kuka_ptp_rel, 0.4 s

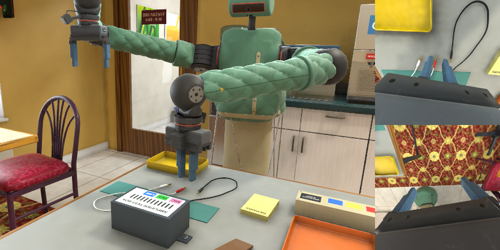R joints 113 61 -100 96 -78 99 -146, 783 -454 298, 0 0 -100, 0 -100 0, 110. L joints 90 9 -98 57 94 -83 26, 980 -50 40, -1 0 -100, 37 93 0, 24. Torso joints 570. Camera 1663 153 334, -93 -28 -23, -29 96 3

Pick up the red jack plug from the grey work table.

L: PTP_REL {A1 -1.30, A2 -0.19, A3 -0.19, A4 -0.23, A5 -1.23, A6 1.26, A7 0.12}
